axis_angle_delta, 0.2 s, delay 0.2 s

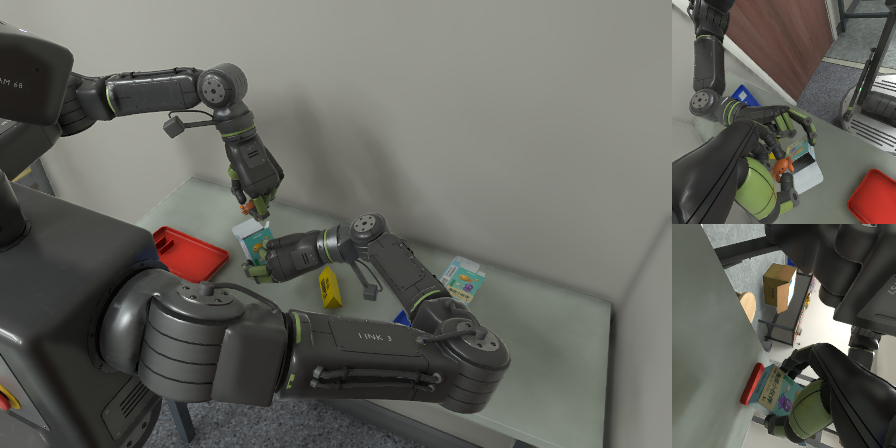R 390 -82 89, 36 80 -48, -91 41 0, 51, tips 15 14 124, 24 80 126, 6 80 126, -10 43 56, -22 42 51. L 409 -40 182, 11 21 -97, 40 89 24, 8, tips 18 -30 106, 18 -63 107, 6 -45 64, -10 -42 58, -22 -41 52. Base. Camera -195 -481 773, 70 31 -65, 42 -91 1

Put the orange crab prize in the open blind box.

right position: 0.0 0.2 0.0; gripper: 3.6; thumb: 0.3 1.8 -0.3; index: -0.1 -0.9 -0.1; middle: -0.1 -0.8 -0.1; ring: 0.0 0.0 0.0; little: 0.0 0.0 0.0
left position: 0.1 0.0 -0.3; rotation: -0.97 -0.22 -0.07 0.3; gripper: 0.0; thumb: 0.0 -0.3 -0.1; index: 0.0 0.3 -0.1; middle: 0.0 0.1 0.0; ring: 0.0 0.0 0.0; little: 0.0 0.0 0.0
base: 0.0 0.0 0.0
